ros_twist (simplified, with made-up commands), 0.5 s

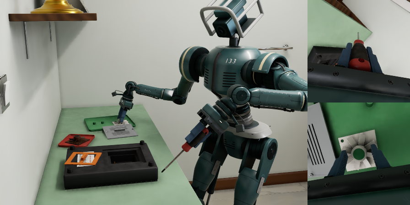R 184 -697 38, 32 -13 -94, -38 -93 0, 54. L 565 265 261, 61 -36 -70, 77 7 63, 31. Base. Camera 1336 992 659, -62 -74 -25, -77 64 -1

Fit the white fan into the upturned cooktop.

right_twist: {linear: {x: 0.001, y: 0.000, z: -0.003}, angular: {x: 0.00, y: 0.00, z: 0.00}}
right_gripper: {position: 0.014}
left_twist: {linear: {x: 0.000, y: 0.000, z: 0.000}, angular: {x: 0.00, y: 0.00, z: 0.00}}
left_gripper: {position: 0.000}
cmd_vel: {linear: {x: 0.000, y: 0.000}, angular: {z: 0.000}}
